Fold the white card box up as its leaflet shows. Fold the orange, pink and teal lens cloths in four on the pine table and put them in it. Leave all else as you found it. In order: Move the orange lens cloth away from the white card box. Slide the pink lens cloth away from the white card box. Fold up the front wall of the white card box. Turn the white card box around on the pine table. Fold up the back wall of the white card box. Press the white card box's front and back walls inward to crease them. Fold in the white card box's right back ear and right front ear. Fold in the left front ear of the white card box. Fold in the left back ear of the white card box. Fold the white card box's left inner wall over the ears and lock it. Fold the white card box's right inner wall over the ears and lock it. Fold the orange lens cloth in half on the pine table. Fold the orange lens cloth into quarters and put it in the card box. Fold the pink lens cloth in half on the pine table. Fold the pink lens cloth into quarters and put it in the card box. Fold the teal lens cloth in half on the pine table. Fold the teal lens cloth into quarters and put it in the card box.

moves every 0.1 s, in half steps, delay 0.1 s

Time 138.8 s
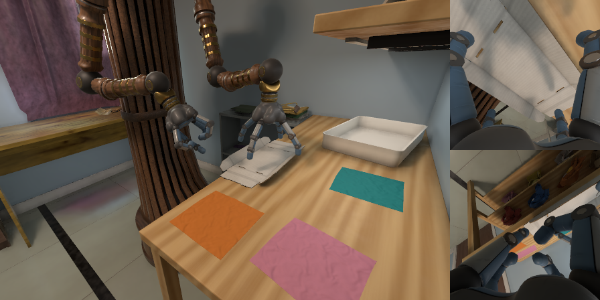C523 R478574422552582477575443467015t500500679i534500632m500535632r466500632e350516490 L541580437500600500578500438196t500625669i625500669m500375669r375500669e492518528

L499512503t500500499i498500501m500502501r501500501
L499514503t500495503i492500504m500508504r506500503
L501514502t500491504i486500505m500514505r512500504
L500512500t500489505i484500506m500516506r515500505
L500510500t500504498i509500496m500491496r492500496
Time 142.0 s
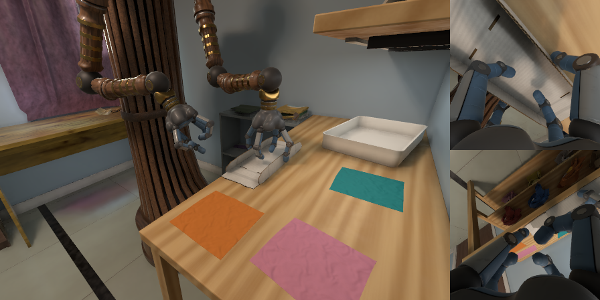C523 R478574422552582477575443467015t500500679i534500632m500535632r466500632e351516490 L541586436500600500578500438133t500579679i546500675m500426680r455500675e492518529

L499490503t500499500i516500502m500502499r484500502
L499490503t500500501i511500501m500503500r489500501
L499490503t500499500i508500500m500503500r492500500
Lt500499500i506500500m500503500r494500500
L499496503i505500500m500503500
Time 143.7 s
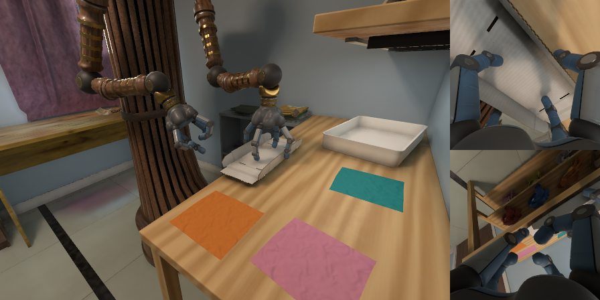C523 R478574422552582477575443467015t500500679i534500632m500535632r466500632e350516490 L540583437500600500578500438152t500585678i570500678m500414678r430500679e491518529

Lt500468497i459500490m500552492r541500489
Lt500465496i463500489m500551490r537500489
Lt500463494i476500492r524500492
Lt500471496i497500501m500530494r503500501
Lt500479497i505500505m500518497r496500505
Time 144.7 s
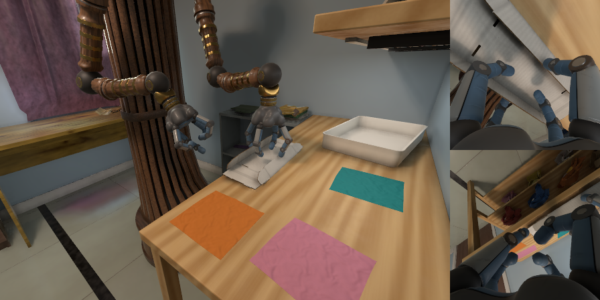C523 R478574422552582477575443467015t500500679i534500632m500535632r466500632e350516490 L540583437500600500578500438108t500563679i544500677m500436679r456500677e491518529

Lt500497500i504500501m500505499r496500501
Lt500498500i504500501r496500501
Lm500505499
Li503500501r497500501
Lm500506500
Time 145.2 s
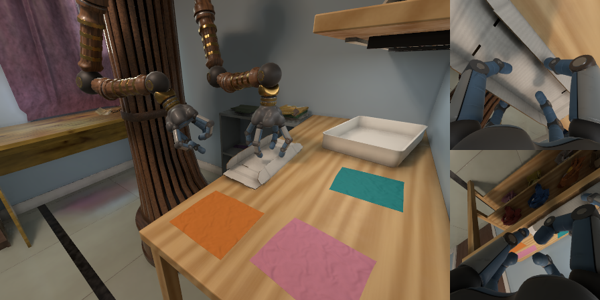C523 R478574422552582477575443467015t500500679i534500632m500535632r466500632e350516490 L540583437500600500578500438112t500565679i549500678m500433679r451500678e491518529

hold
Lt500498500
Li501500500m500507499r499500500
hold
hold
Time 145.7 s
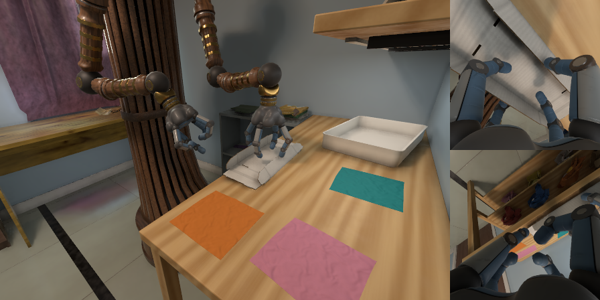C523 R478573422552582477575443467015t500500679i534500632m500535632r466500632e350516490 L540583437500600500578499438113t500565679i551500679m500432679r449500679e491518529

hold
L501502502
L501504502
L501506502
L499508503
L499510503
L501510502
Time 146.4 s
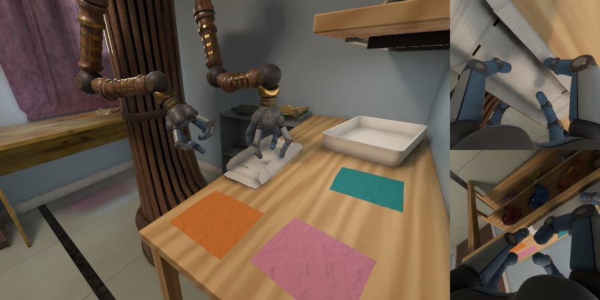C523 R478573422552582477575443467015t500500679i534500632m500535632r466500632e351516490 L540584437501600499578499438113t500564678i551500679m500432679r449500679e491518529

L501510502
L501512502
L499512503
L499512503
hold
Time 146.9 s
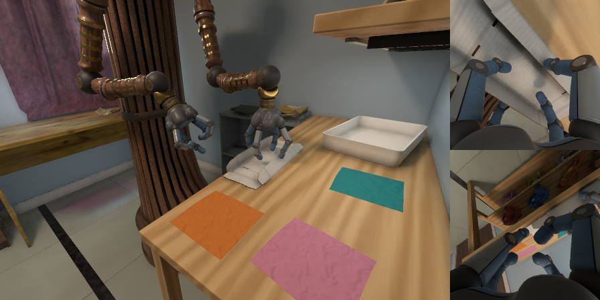C523 R478573422552582477575443467015t500500679i534500632m500535632r466500632e351516490 L541585436502600498578498438113t500563678i551500679m500430679r449500679e491518530

hold
hold
hold
hold
hold
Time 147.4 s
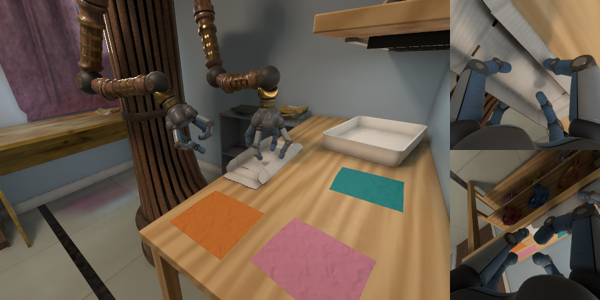C523 R478573422552582477575443467015t500500679i534500632m500535632r466500632e351516490 L540585436502600498578497438113t500563678i551500679m500430679r449500679e491518530

hold
L500510504
L500512504
L500514504
L498514505
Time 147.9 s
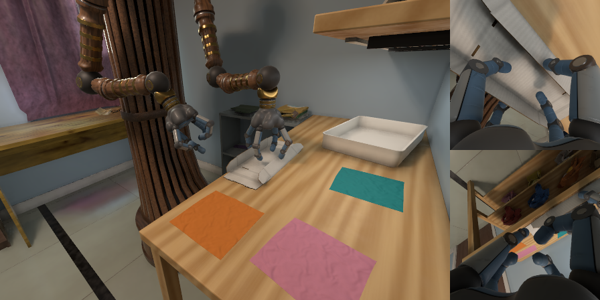C523 R478573422552582477575443467015t500500679i534500632m500535632r466500632e351516490 L541585436502600498578497438112t500562678i551500679m500430679r449500679e491518530

L498516505
hold
L498516505
hold
L498516505
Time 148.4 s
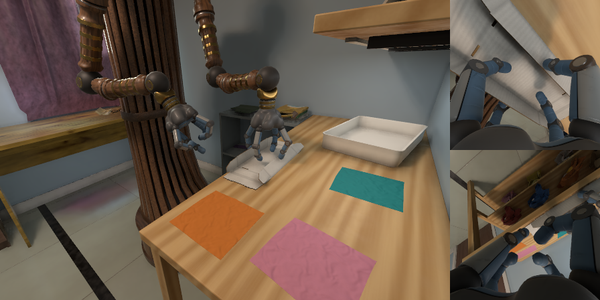C523 R478573422552582477575443467015t500500679i534500632m500535632r466500632e351516490 L540586436502600498578497438112t500562677i551500679m500430679r449500679e491518530

hold
hold
hold
hold
hold
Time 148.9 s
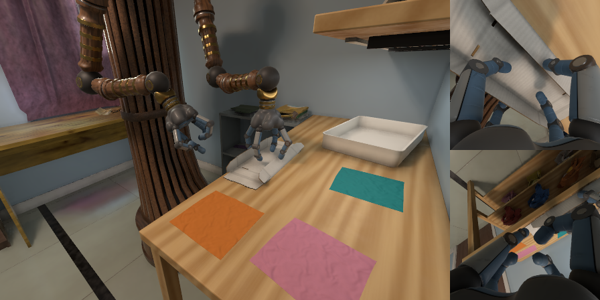C523 R478573422552582477575443467015t500500679i534500632m500535632r466500632e351516490 L540586436502600498578497438111t500562677i551500679m500431679r449500679e491518530

hold
L498516505504502505500
hold
hold
hold
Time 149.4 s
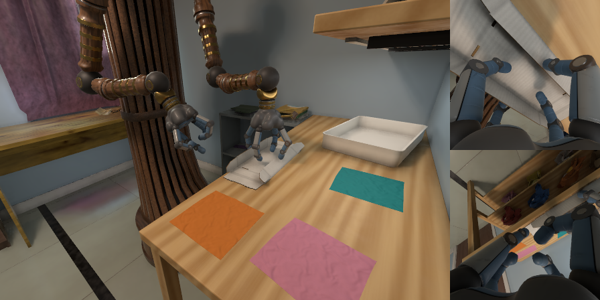C523 R478573422552582477575443467015t500500679i534500632m500535632r466500632e351516490 L540586437502600498578497437111t500562677i551500679m499431679r449500679e491519530

hold
hold
hold
hold
L497510503m500504500
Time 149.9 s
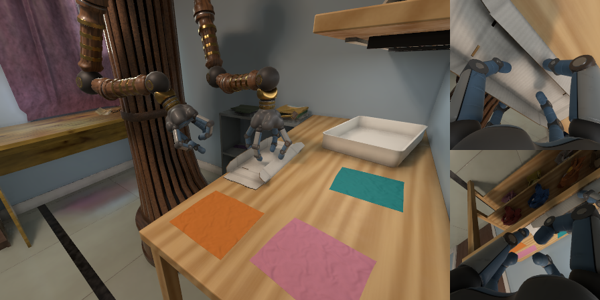C523 R478573422552582477575443467015t500500679i534500632m500535632r466500632e351516490 L540586437502600498578497437111t500561677i551500679m499431679r449500679e491518530

L499506503t500501500m500500501
L499502503i501500500m500499500r499500500
L499498503t500502500i502500500m500499500r498500500
L499494503t500503500i503500500m500500499r497500500
L501492502t500503500i504500500m500500499r496500500
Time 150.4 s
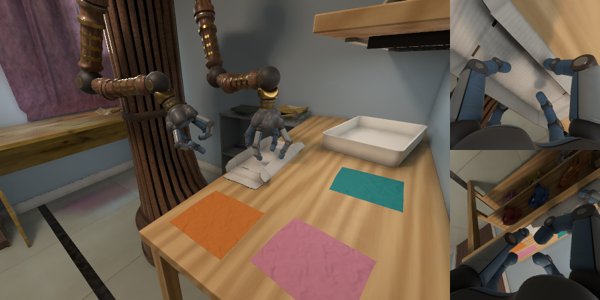C523 R478573422552582477575443467015t500500679i534500632m500535632r466500632e351516490 L540585437501600499578498437119t500564677i553500679m499426679r448500679e491518530

L501492502t500510501i513500500m500495499r487500500
L501494502t500517501i522500500m501489499r478500500
L501496502t500524501i525500500m501482499r475500500
L502498499t500525500i523500500m501477499r476500500
L502498499t500526498i520500500m501475498r479500500
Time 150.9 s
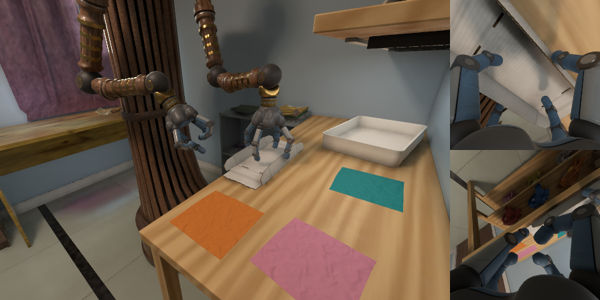C523 R478573422552582477575443467015t500500679i534500632m500535632r466500632e350516490 L541583436500600500578499437165t500591678i580500679m500407678r421500679e492518529

L503498501t500515500i519500500m500484500r481500500
L503500501t500509500i519500499m500488499r482500499
Lt500504501i518500499m500490496r482500499
L502500499t500511496i518500496m500487492r482500496
Lt500511495i514500495m500488492r485500495
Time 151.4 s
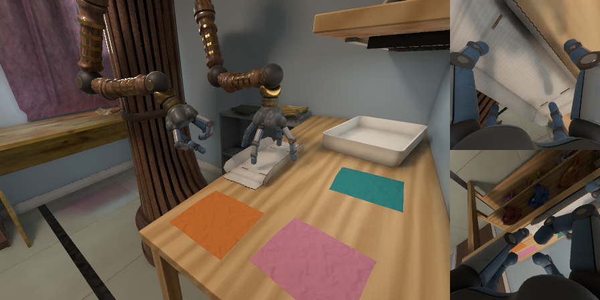C523 R478573422552582477575443467015t500500679i534500632m500535632r466500632e350516490 L542583436500600500578500437196t500611677i609500678m500383674r391500678e492517528

L503498501t500508496m500493496r491500496
L503498501t500502499m500499500
L504498498m500502502
Lt500499501i501500500m500504503
L502498499m500505503
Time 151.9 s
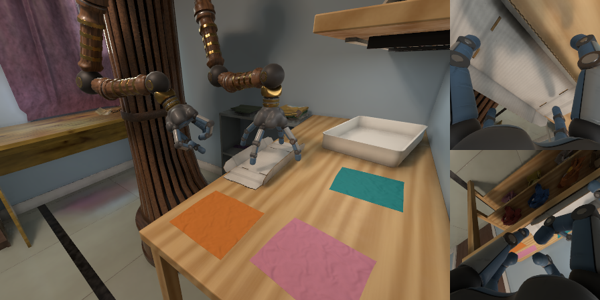C523 R478573422552582477575443467015t500500679i534500632m500535632r466500632e350516490 L542583435500600500578500437196t500618674i618500674m500378672r382500674e493517527

L503500501
L503500501
hold
hold
L501498502
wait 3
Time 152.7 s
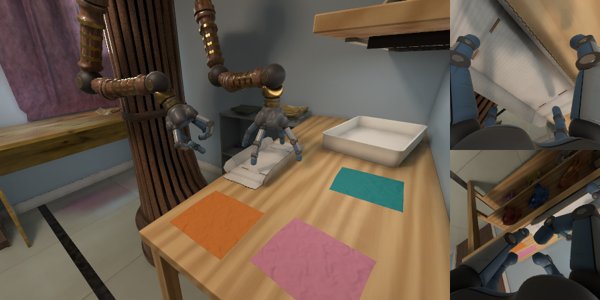C523 R478573422552582477575443467015t500500679i534500632m500535632r466500632e350516490 L543583435500600500578500437196t500618674i618500674m500382674r382500674e493517527

L500498500e495498493
hold
hold
hold
L498504505502500504500t500494503i494500503m500504503r505500503
L494510507505500507500t500489505i489500505m500510506r510500505
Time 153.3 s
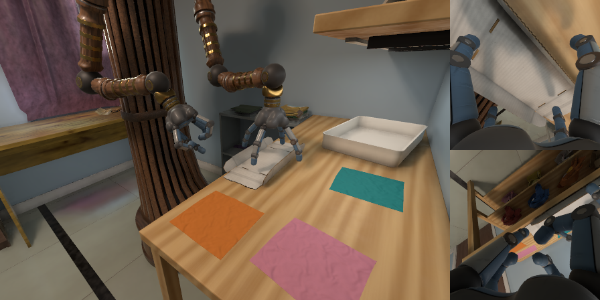C523 R478573422552582477575443467015t500500679i534500632m500535632r466500632e350516490 L543583434500600500578500437196t500618674i618500674m500382674r382500674e493516526

L494508507506500508500t500489504i488500504m500511505r511500504
L496504506506500508500t500492502i490500503m500512503r510500503
L498502505505500507500t500495500i490500501m500511501r510500501
L497502503504500505500i488500500m500512500r513500500
L497502503t500497500i489500500m500511500r512500500
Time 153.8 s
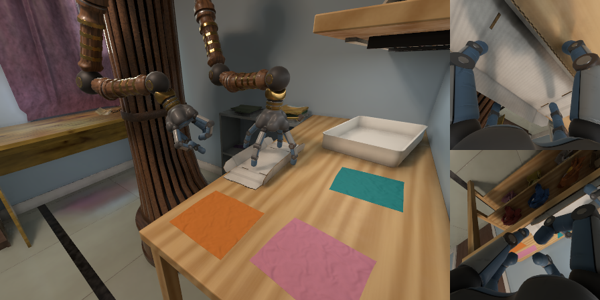C523 R478574422552582477575443467015t500500679i534500632m500535632r466500632e350516490 L542586436493600505577509437186t500604679i601500679m500399679r398500679e495515522

L499502503501500502500t500493500i496500500m500504500r504500500
Lt500490500i497500500m500503500r502500500
L499498503t500499501i494500501m500505501r506500501
L497498503501500502500t500491502i477500501m500522501r523500501
Lt500478503i461500499m500540499r540500499
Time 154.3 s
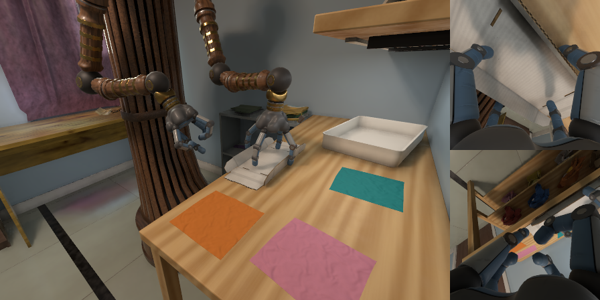C523 R478574422552582477575443467015t500500679i534500632m500535632r466500632e350516490 L541586436492599506577511437171t500598679i590500679m500407679r409500679e495514522

Lt500471502i460500497m500541498r541500497
L501498502503500501500t500484502i483500499m500520500r518500499
L503498501t500478497i490500497m500517497r510500497
L504498498501500502500t500484497i500500499m500511498r499500499
L504498498502498504500t500486497i502500499m500511498r498500499
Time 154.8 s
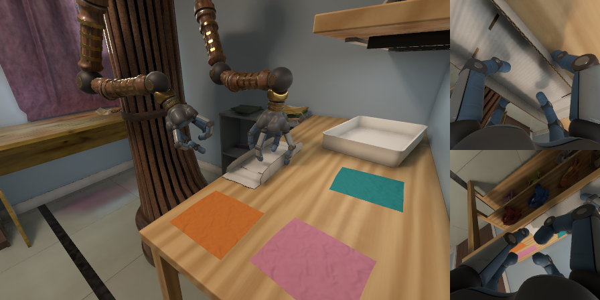C523 R478574422552582477575443467015t500500679i534500632m500535632r466500632e350516490 L542586436490599508577512438129t500579681i552500677m500430680r449500677e496514520

L506496498t500493499i507500501m500509499r493500501
L504498500501500502500t500495499i508500501m500508499r492500501
L504498500t500497500i508500501m500507499r492500501
L502498499t500497500i507500501m500506499r493500501
Lt500497500m500506499r495500501
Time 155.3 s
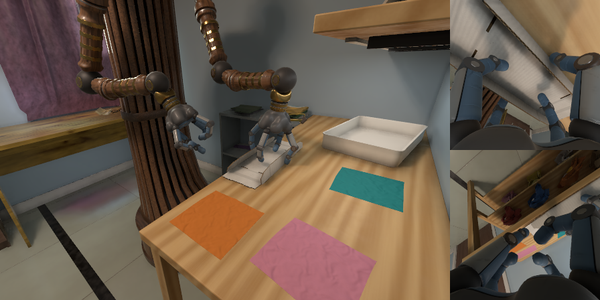C523 R478574422552582477575443467015t500500679i534500632m500535632r466500632e350516490 L543586435488599509577515438131t500579679i560500678m500428679r440500678e498512518

Li504500501r496500501
L501498502t500496500m500506500
Lt500496500i502500500r498500500
hold
Li501500500
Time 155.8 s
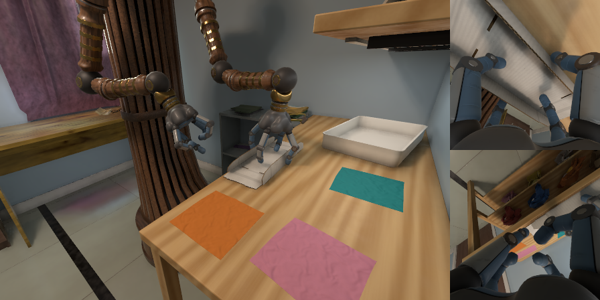C523 R478574422552582477575443467015t500500679i534500632m500535632r466500632e350516490 L543586435488599509577515438135t500580679i565500679m500425679r435500679e498512518

Lt500496500i501500500r499500500
Lt500494500i499500499m500509499r501500499
Lt500487499i490500498m500517498r510500498
L503498501t500479499i479500496m499528496r521500496
L504498498t500474498i475500495m499534494r525500495
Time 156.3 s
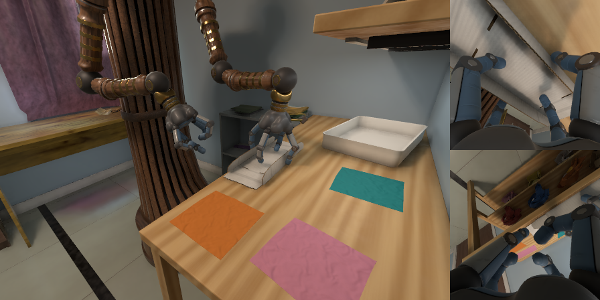C523 R478574422552582477575443467015t500500679i534500632m500535632r466500632e350516490 L543586435488599509577515438133t500579678i560500678m500427679r440500678e498512518

L504498498t500482499i487500498m500527496r513500498
L504498498t500487499i499500500m500520497r501500500
L504498500t500491499i505500502m501510499r495500502
L504498500t500493500i507500503m500508500r493500503
L504498500t500494500i506500503m501507500r494500503
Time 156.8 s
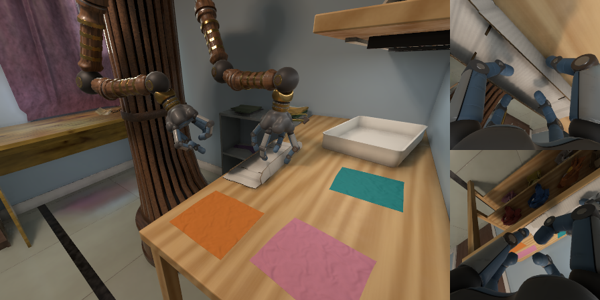C523 R478574422552582477575443467015t500500679i534500632m500535632r466500632e350516490 L544586434488599509577515438111t500569679i546500676m500439678r454500676e499511517

L506498498t500496500i506500502m501507500r494500502
L506500498i505500501m501506500r495500501
L506500498t500497499i504500500r496500500
L504498498499498498500i503500500m500506499r497500500
L504498500t500498500i503500500r497500500
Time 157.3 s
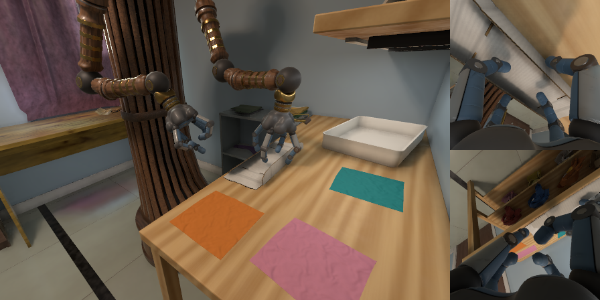C523 R478574422552582477575443467015t500500679i534500632m500535632r466500632e350516490 L546585433488599509577515438113t500568679i554500678m501436679r446500678e500510515

L503500501t500498500m499505499
hold
L499502503498500496500m500505500
L499504503
L499504503497500497500i501500501m500505500
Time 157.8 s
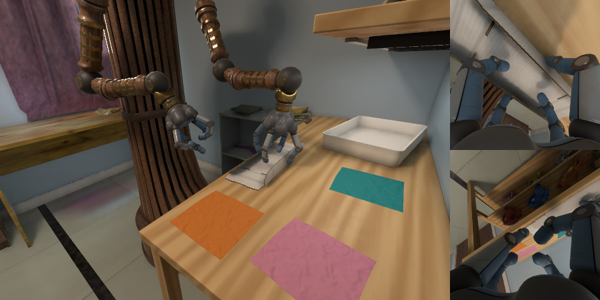C523 R478573422552582477575443467015t500500679i534500632m500535632r466500632e350516490 L546586432489599509578514439114t500570679i556500678m500437679r444500678e500510515

L499506503496500495500t500498500
L499508503496500495500i501500500r499500500
L497508503496500495500
L497510503496500495500
L499512503495500493500
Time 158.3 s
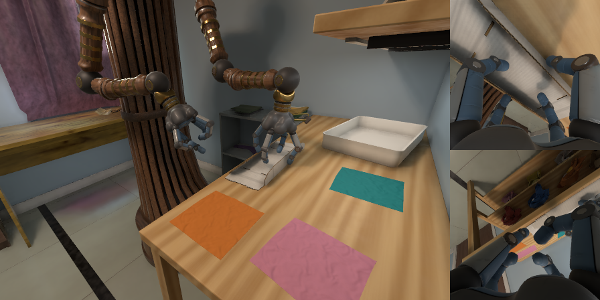C523 R478573422552582477575443467015t500500679i534500632m500535632r466500632e350516490 L546586432491599507578511439113t500570679i557500679m501438678r444500678e499511517

L499512503
hold
hold
hold
hold
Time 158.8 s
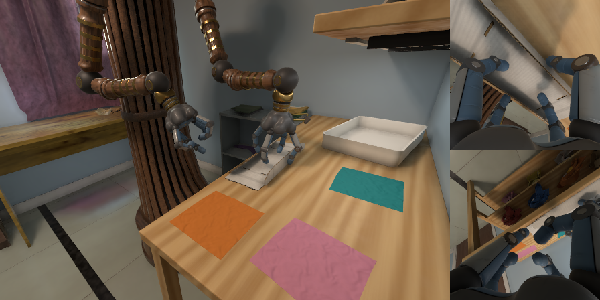C523 R478574422552582477575443467015t500500679i534500632m500535632r466500632e351516490 L546586432492599507578510439114t500570679i557500678m501436678r443500678e499511517

hold
hold
L499512503
L499514503
L499516503
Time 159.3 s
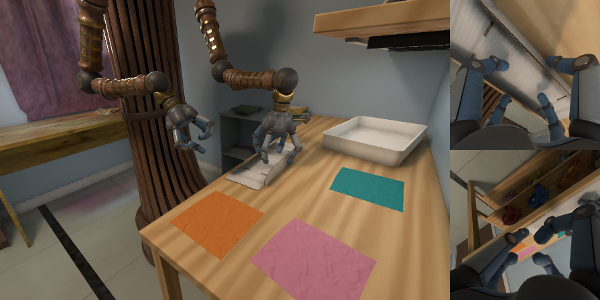C523 R478573422552582477575443467015t500500679i534500632m500535632r466500632e351516490 L546586432492599507578510439114t500570679i557500678m501436678r443500678e499511517

L501518502
L501518502
hold
L502516504
hold
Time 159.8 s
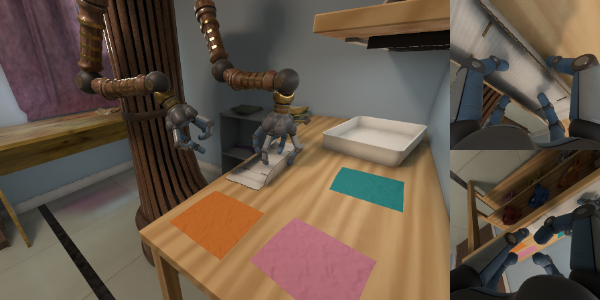C523 R478573422552582477575443467015t500500679i534500632m500535632r466500632e351516490 L546587432491599507578511439117t500569679i557500678m501433678r443500678e499511516

hold
hold
hold
hold
hold
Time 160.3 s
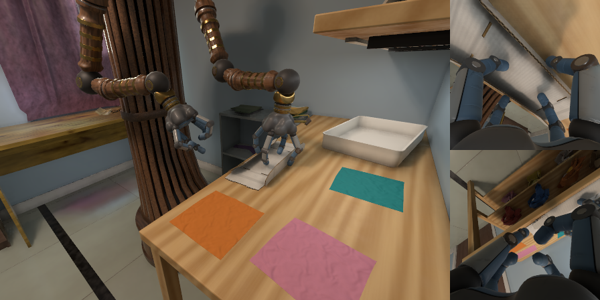C523 R478573422552582477575443467015t500500679i534500632m500535632r466500632e351516490 L547587432491599507578512439117t500569679i557500678m501433678r443500678e499511516

hold
hold
hold
L498512505
L498508505t500505501i508500502m499501502r491500502
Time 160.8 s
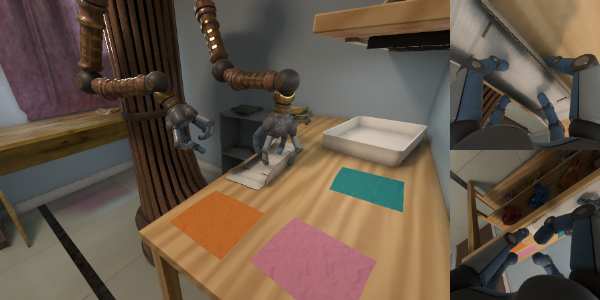C523 R478573422552582477575443467015t500500679i534500632m500535632r466500632e351516490 L547587432491599507578511439117t500569679i557500678m501433678r443500678e499511516

L496504506t500517501i525500502m499484502r474500502
L496500506t500524500i537500500m499472501r463500500
L496496506498500496500t500524499i532500499m500472499r468500499
L496492506m500479497
L496490506t500505499i507500499m500492499r493500499
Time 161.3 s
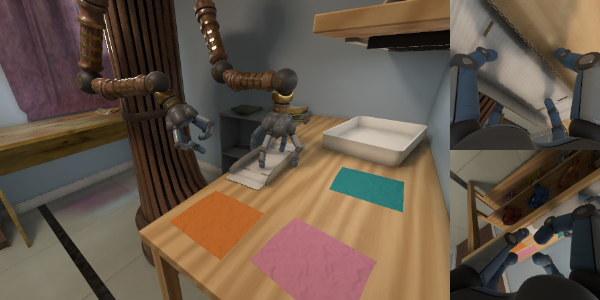C523 R478573422552582477575443467015t500500679i534500632m500535632r466500632e350516490 L546587433493600507578510439170t500595679i594500680m500406679r407500680e498512518

L498490505498498501500m500499500
L497494503
L495498504499500498500m500502500
L494500507498500496500
L494500507497500497500m500501500
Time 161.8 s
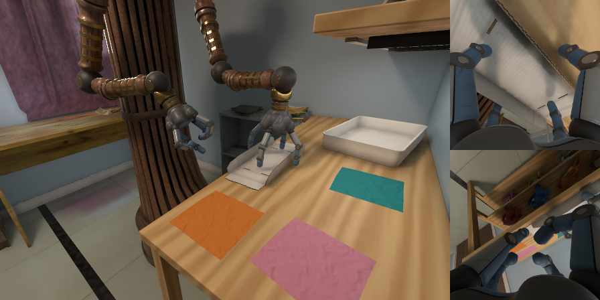C523 R478573422552582477575443467015t500500679i534500632m500535632r466500632e350516490 L545585433493600506579509439176t500597679i597500679m500402679r403500679e497513520

L492500508497500497500
L492498508496500495500
L492498508
L491500508498500496500
L489500509498500494500
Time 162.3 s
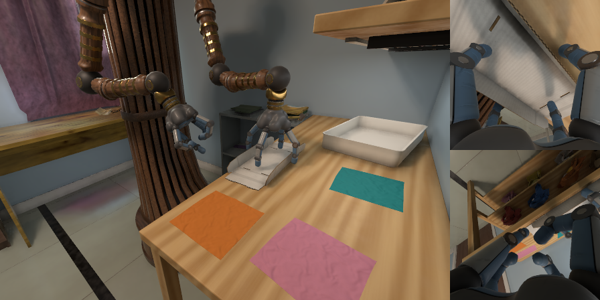C523 R478573422552582477575443467015t500500679i534500632m500535632r466500632e350516490 L543585435497600503579504439176t500598679i597500679m500402679r403500679e494516524

L490500511496500495500
L490500511497500497500
L489500509
L488500512499500498500
L488500512
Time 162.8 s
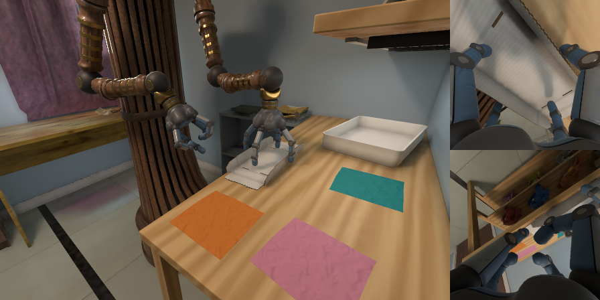C523 R478573422552582477575443467015t500500679i534500632m500535632r466500632e350516490 L541586437500600500579500439176t500598679i597500679m500402679r403500679e491518529

L487500510
L487500510
L488500512
L488500512
L488500512
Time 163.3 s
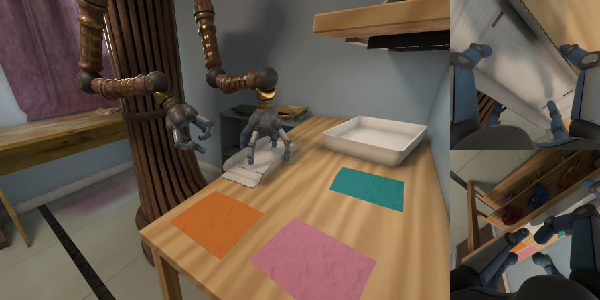C523 R478573422552582477575443467015t500500679i534500632m500535632r466500632e350516490 L537586439501600500579500439176t500598679i597500679m500402679r403500679e489519533

L487500510
L489500509
L490500511
L491500510t500499501
L492500508
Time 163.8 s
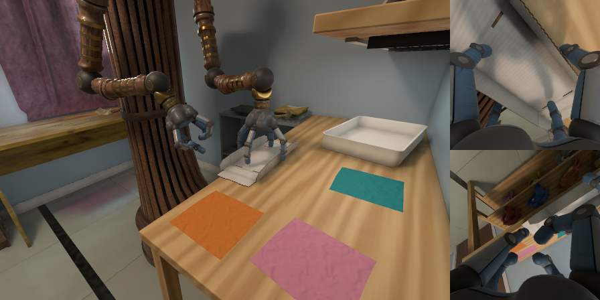C523 R478574422552582477575443467015t500500679i534500632m500535632r466500632e350516490 L534586442500600500579500439176t500598679i597500679m500402679r403500679e487521535

L495498504
hold
hold
R507498501501496502500 L507498506t500504500i503500500m500497501r496500500
R515498500500492504500 L513498510t500506500i505500500m500495501r495500500
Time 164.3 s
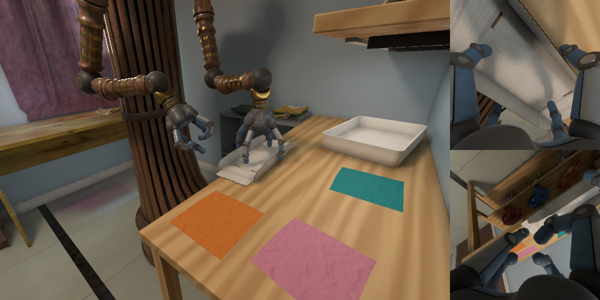C523 R478574422552582477575443467015t500500679i534500632m500535632r466500632e351516489 L534586442500600500579500439175t500597679i597500679m500402679r403500679e487521536

R520498500501490506500 L517498510m500496500
R522498501501488506500 L518498512r498500500
R526500500501486508500 L518498516
R527498497499486509500 L518498521
R529498501499486509500 L518498521
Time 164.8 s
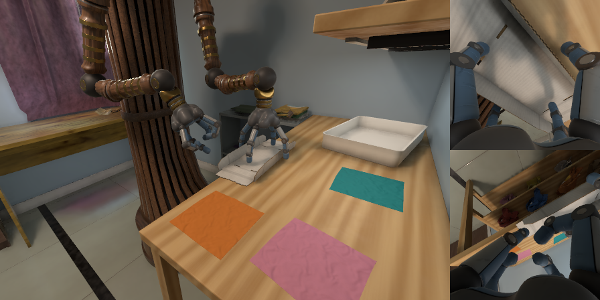C523 R484574421549586483582448476015t500500679i534500632m500535632r466500632e360520484 L539586445500600500579500439186t500603679i602500679m500398679r398500679e488521537

R531498502501484508500 L517500523
R535498500502482510500 L517500525
R535496500500482511500 L520498526
R538498501500482511500 L522498525
R538498501500482511500 L520498526
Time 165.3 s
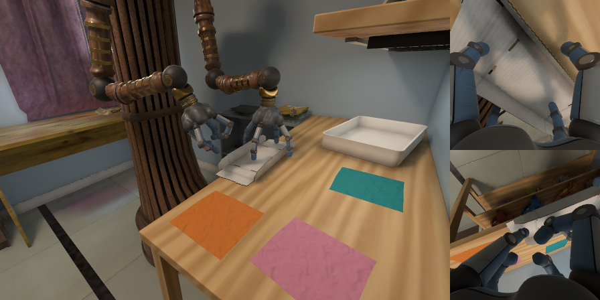C523 R493574421543590492589456489015t500500679i534500632m500535632r466500632e374524477 L544586451500600500579500439186t500603679i602500679m500398679r398500679e488522540

R538498501500482511500 L520498526
R538498503500482511500 L521500528
R538498503502482510500 L519500529
R540498502502482510500 L519498529
R540498502501482513500 L521498528
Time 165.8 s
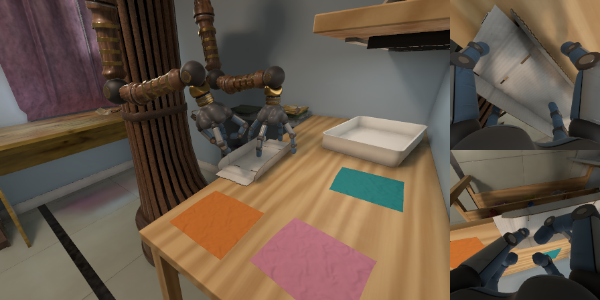C523 R504574422535594500593465505015t500500679i534500632m500535632r466500632e392525473 L550586458500600500579500439186t500603679i602500679m500398679r398500679e488522543

R540498502501482513500 L519500529
R538498503500482511500 L518500527
R537500504499484509500 L518498527
R540510507500490504500 L516498528
R543520508 L514500527
